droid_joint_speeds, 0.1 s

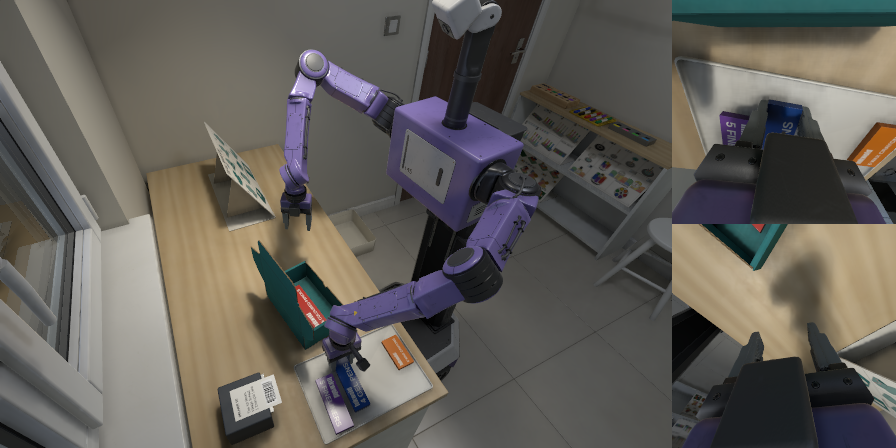R joints 130 37 28 116 -57 -55 15, 442 -218 902, 0 0 -100, 81 -59 0, 64. L joints 93 27 43 79 -61 -54 -37, 534 210 757, 0 0 -100, -99 11 0, 44. Torso joints 782. Base. Camera 812 597 1746, -39 -61 -69, -85 52 2

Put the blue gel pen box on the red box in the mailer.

[0.02, 0.01, -0.01, 0.03, -0.01, 0.01, 0.01, 0.32, 0.47, 0.15, -0.07, 0.43, 0.13, -0.19, 0.16, 0.62, -0.001, 0.000, 0.000, 0.00]
